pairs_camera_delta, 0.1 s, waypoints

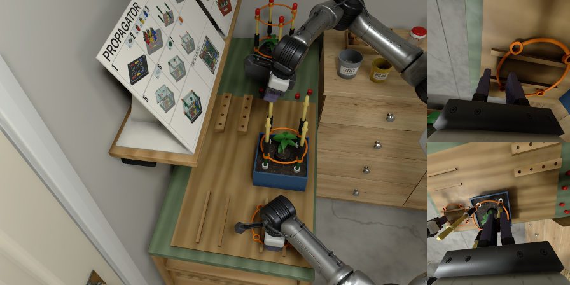R 177 -145 1115, -19 58 79, 20 -77 61, 10. L 179 295 1076, 6 63 77, 19 -77 61, 30. Base. Camera 1093, -7 -63 -77

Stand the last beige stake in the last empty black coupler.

R: position x=+0 y=+0 z=+0 rotation rx=-0.1 ry=-0.5 rz=+0.4 grip=-10 | L: position x=+2 y=+16 z=+20 rotation rx=+0.5 ry=+0.4 rz=-0.3 | base forward=+0 left=+0 turn_left=+0.0
